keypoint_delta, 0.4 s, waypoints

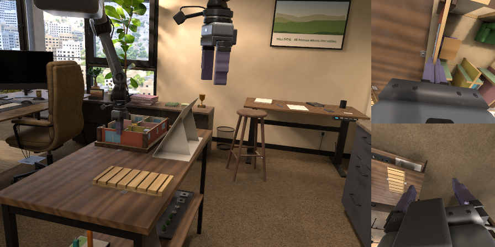R 70 64 705, 0 100 0, 22 0 -98, 94. L -331 451 1486, -1 100 0, 25 0 97, 5. Base. Camera 544, 1 25 97, 100 -5 0

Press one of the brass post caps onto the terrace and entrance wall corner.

R500500500 L499499500506500513498500486 B500499500
